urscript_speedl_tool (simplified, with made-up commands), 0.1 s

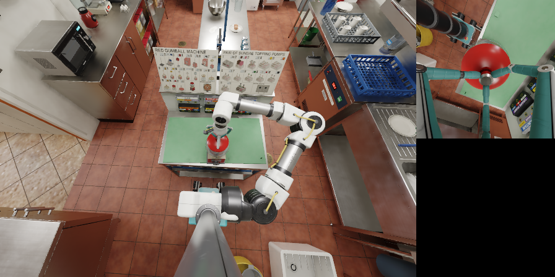R 60 793 337, 0 100 0, 11 0 99, 24, tips 0 -18 167, 17 9 167, -15 10 166. Base. Camera 2025, 0 92 40, 100 0 0

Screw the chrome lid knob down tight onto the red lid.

speedl(in_tool([-0.001, -0.002, 0.004, 0.02, -0.02, 2.18]), a=5)
rq_move(242)
set_thumb([0.000, 0.000, 0.000])
set_index([0.000, 0.000, 0.000])
set_middle([0.000, 0.000, 0.000])
set_base([0.000, 0.000, 0.00])
